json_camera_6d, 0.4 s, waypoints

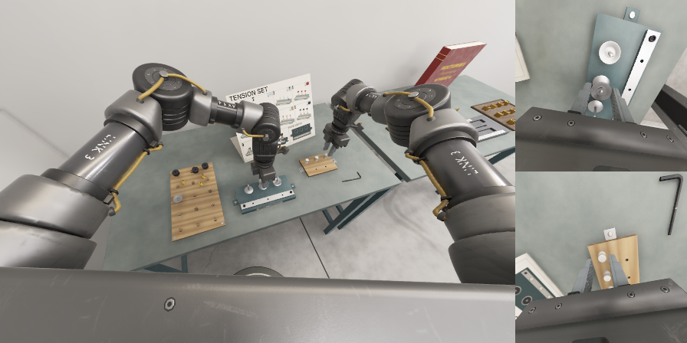R 327 -96 795, 0 59 81, 30 77 -56, 29. L 23 37 684, 0 58 81, 30 77 -56, 36. Base. Camera 644, 0 -59 -81
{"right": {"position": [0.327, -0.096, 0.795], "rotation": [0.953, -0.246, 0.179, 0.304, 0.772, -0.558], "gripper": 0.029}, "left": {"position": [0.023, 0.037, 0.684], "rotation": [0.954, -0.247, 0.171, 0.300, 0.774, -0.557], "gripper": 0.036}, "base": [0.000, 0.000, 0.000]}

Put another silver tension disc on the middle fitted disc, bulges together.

{"right": {"position": [0.326, -0.096, 0.795], "rotation": [0.955, -0.245, 0.170, 0.298, 0.775, -0.557], "gripper": 0.029}, "left": {"position": [0.023, 0.038, 0.685], "rotation": [0.956, -0.236, 0.176, 0.295, 0.778, -0.554], "gripper": 0.000}, "base": [-0.001, 0.000, 0.001]}
